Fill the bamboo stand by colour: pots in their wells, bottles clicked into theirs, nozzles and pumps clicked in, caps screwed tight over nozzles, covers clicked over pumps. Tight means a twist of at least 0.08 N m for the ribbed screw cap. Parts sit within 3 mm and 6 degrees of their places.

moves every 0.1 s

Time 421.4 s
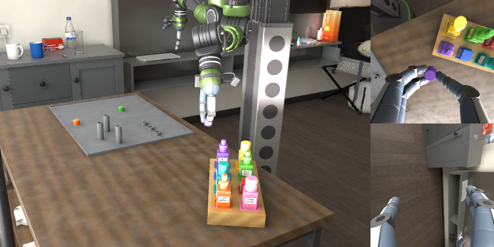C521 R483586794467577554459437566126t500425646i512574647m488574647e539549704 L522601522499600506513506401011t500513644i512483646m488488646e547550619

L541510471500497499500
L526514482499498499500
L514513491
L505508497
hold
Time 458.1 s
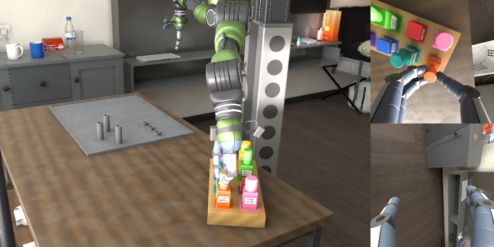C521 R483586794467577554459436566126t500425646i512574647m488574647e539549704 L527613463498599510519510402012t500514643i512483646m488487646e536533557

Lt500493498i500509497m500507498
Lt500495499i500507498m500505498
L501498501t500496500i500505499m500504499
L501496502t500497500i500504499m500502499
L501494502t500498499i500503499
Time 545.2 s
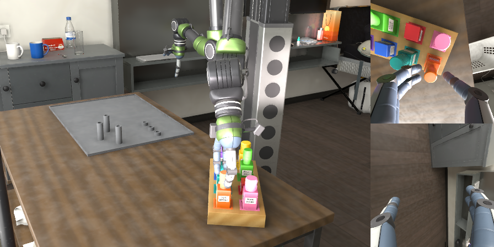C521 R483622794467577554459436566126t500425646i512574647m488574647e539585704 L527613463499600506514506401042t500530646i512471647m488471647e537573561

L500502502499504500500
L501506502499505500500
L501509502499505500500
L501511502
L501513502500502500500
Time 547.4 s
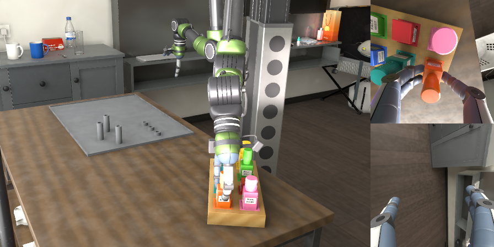C521 R483622794467577554459436566126t500425646i512574647m488574647e539585704 L528623464500600505507505400030t500524645i512478647m488476647e538574564

L500497501t500472487i500521492m500523492
L500496501
L501494501m500524491
L501493501t500474488
hold
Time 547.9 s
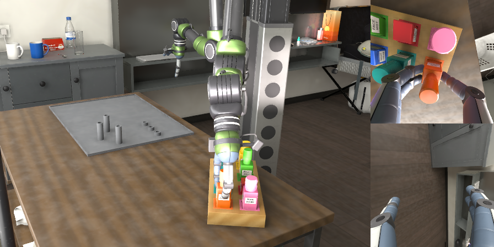C521 R483622794467577554459436566126t500425646i512574647m488574647e539585704 L527622464500600505507505400028t500522645i512478646m488476647e538574564

hold
hold
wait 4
L500500500500502500500
L500502500501504500500
L501503500
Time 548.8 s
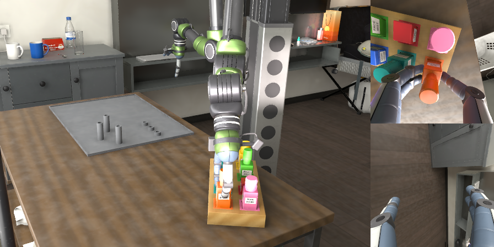C521 R483622794467577554459436566126t500425646i512574647m488574647e539585704 L527622464500600506505506400028t500522644i512478646m488476647e538574563

L501503501
L501503501
hold
L501503501
L501504502
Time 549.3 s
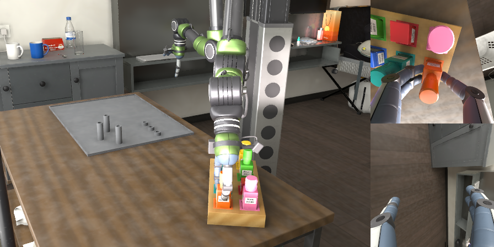C521 R483622794467577554459436566126t500425646i512574647m488574647e539585704 L527623463500600506504506400028t500522644i512478646m488476647e538574563

L501508503t500475489i500522491
L501512504
L501517505
L501522506
L501523506t500474488i500520493m500523492
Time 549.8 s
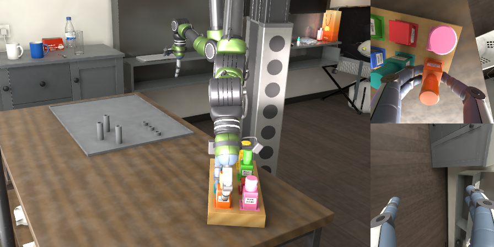C521 R483623795467577554459437566126t500425646i512574647m488574647e539585704 L527624464500600504504504400027t500522644i512479645m488477646e538574564

L501521505
L501515504
L501509502
L501505501
L501502500
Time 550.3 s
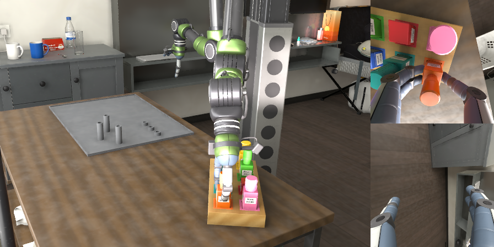C521 R483623795467577554459437566126t500425646i512574647m488574647e539585704 L527624464500600505503505400027t500522643i512478645m488477646e538574563

hold
hold
hold
L500500501t500476491i500518494m500521493
L500498500t500482495i500514497m500516496
L500496500t500487497i500509498m500511497
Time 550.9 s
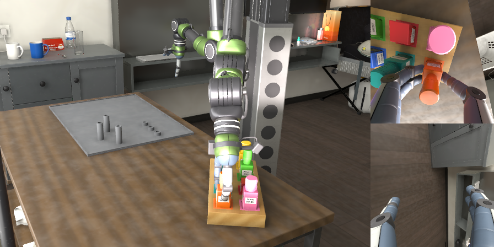C521 R483622794467577554459436566126t500425646i512574647m488574647e539585704 L527624464500600506504506400028t500522644i512477646m488476647e538574563

L501495500t500490499i500507499m500509498
L501495501t500493499i500506499m500508498
L501494501t500494499i500505499m500507498
Lt500496499i500504499m500506499
Lt500496499m500505499
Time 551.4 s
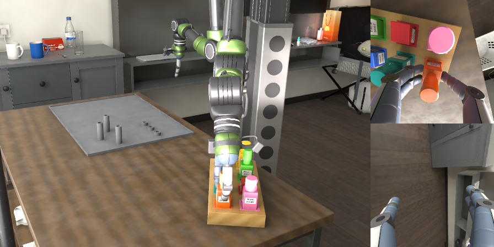C521 R483622794467577554459436566126t500425646i512574647m488574647e539585705 L527623464500600506504506400030t500523646i512477647m488475647e538574563

Lt500496499i500503499
Lt500497499
Li500502499m500504499
Lt500498499m500503499
Lt500499500i500501500m500501500
Lt500501500i500499500m500499500
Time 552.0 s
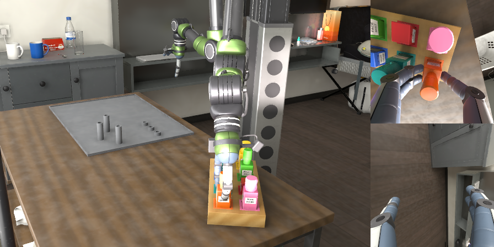C521 R483622794467577554459436566126t500425646i512574647m488574647e539585705 L527622464500600506504506400032t500524646i512476647m488474648e538574563

L500497501t500502500i500498500m500498500
L500494501t500503500i500497500m500497500
L500484501500498500500t500504500i500496500m500496500
L501472501500496500500t500504500i500497500m500498500
L503458501500495500500i500499500m500500499
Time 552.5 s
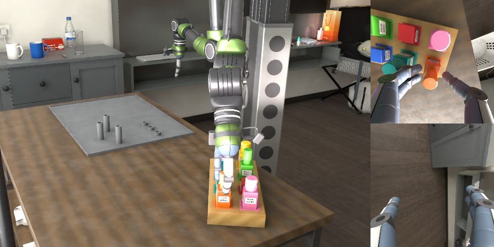C521 R483622794467577554459436566126t500425646i512574647m488574647e539585704 L527616463500600506506506400041t500529646i512472647m488470648e538573562

L505453501500493500500t500501500
L507461501500482500500m500501500
L507476501501469500500m500501500
L506488502501460500500
L505492501500457500500
